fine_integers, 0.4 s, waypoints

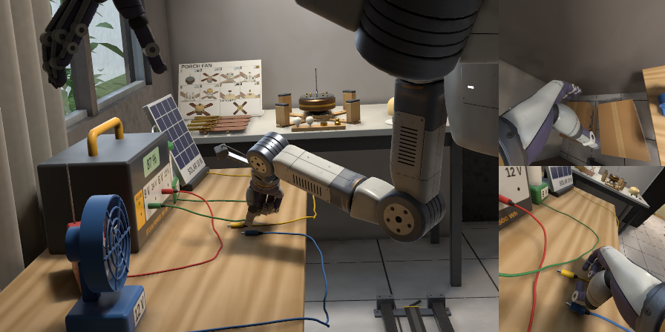R 175 -695 11, 23 -17 -96, -60 -80 -1, 14, tips 18 27 106, 17 68 108, 6 44 74, -10 40 66, -21 39 59. L 611 -122 437, 0 0 -100, -100 0 0, 96, tips 15 12 123, 21 -106 124, 4 -106 125, -13 -107 122, -28 -104 102. Base. Camera 815 651 502, -42 -88 -23, -89 45 -7
17529,-69522,1116,28679,-9621,4236,1353,1753,2714,10644,1719,6750,10755,579,4384,7366,-1024,4026,6577,-2115,3919,5949,61063,-12211,43684,22227,-22195,-11,9600,1502,1197,12309,2111,-10563,12424,399,-10617,12531,-1256,-10692,12153,-2816,-10435,10223,0,0,0

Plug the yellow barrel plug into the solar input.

17368,-69405,2926,27661,-9297,6752,1354,1683,2696,10732,1727,6727,10717,571,4401,7395,-1036,4039,6567,-2080,3912,5967,61029,-12212,43717,22228,-22195,0,9600,1502,1197,12309,2111,-10563,12425,399,-10617,12531,-1256,-10692,12153,-2816,-10435,10223,2,1,2
